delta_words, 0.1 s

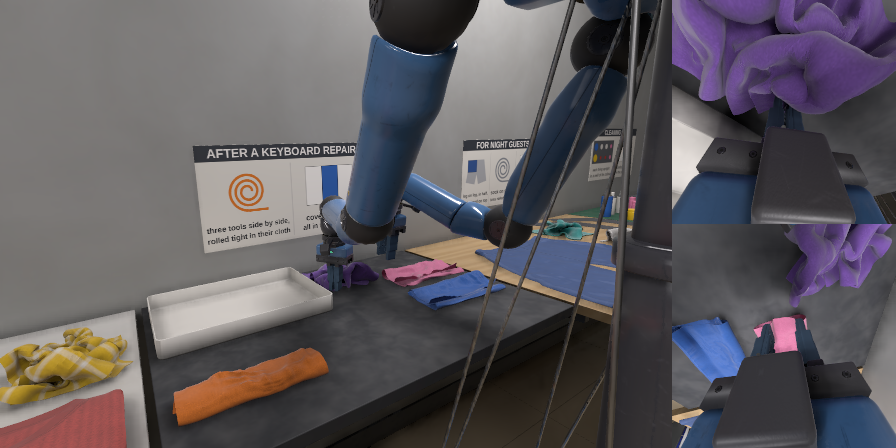R 135 291 997, -7 99 12, -50 -14 85, 32. L -15 375 967, -1 100 1, 89 2 -45, 6. Base. Camera 388, -1 20 98, 100 4 0

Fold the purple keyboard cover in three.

R right 0 L left 2 down 2 tipaway 0 close 3 B500500500
